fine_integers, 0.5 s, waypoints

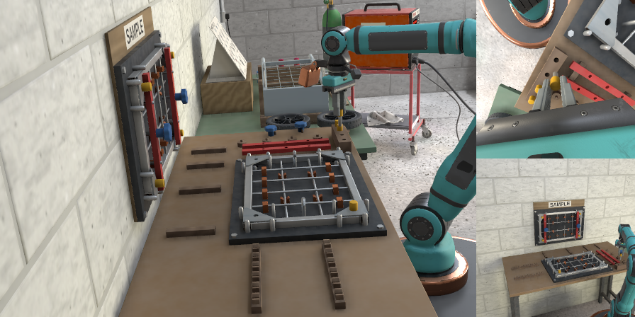R 319 -121 132, 0 -1 -100, 64 77 -1, 18. Camera 380 1728 663, 14 -93 -34, -99 -12 -8
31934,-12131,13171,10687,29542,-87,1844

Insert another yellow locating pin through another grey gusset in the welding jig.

34417,1285,12295,10676,29547,32,39
